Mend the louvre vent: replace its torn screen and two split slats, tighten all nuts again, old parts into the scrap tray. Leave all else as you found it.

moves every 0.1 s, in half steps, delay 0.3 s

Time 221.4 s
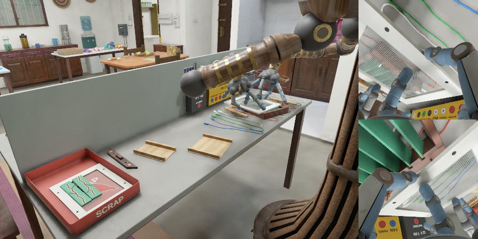C524 R628625611465590474428457446013t500484679i646500658m500516679r354500658e754553633 L589624582526595518424532443036t500528679i646500657m500472678r355500659e511565481

R562498552500510500500 L562498570503510496500e536496585
R559498551500510500500 L559496569504510498500
R556498546498510501500t500506496 L554498564504508498500
R546498535500508500500 L549498554504508498500
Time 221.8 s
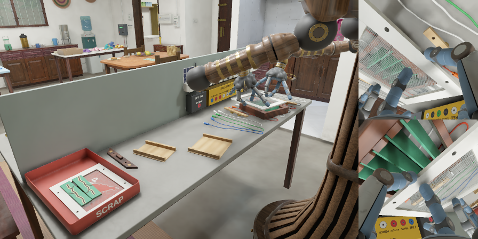C524 R642625623464590476424457452013t500484679i646500658m500516679r354500658e768549625 L601625597527595516420532449036t500528679i646500657m500472678r355500659e518565501

R535498525500508500500e521490483 L538500541504508498500
R524502517 L528504529
R514510511m501500500 L521508519
R504516504 L513514509
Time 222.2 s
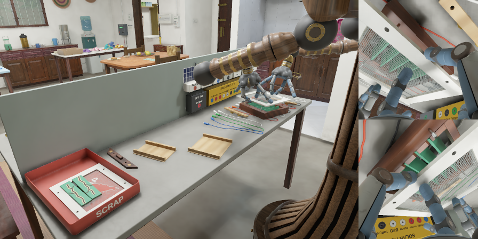C524 R654625633463590479421457457013t500483679i646500658m500516679r354500658e778547617 L611625610528595514417532454036t500528679i646500657m500472678r355500659e525564517

R500516500t500506497 L509516504t500494496
R498510496 L507510501
hold
L504498498
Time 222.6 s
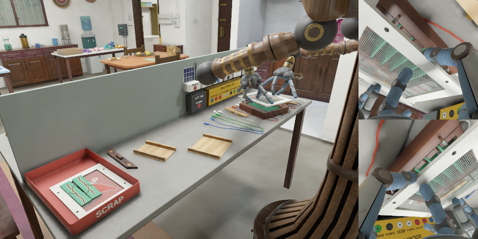C524 R657628636462590479420457458013t500484678i646500658m500516679r354500658e780547615 L614627613529595515417532455036t500528679i646500657m500472678r355500659e529564521

Lt500493498
hold
R495500494 L504500498
R495502494 L504502498
R495504494501500502500m500500499 L503502496e499496503
R494504492t500507498 L503502496502502499500e499496503
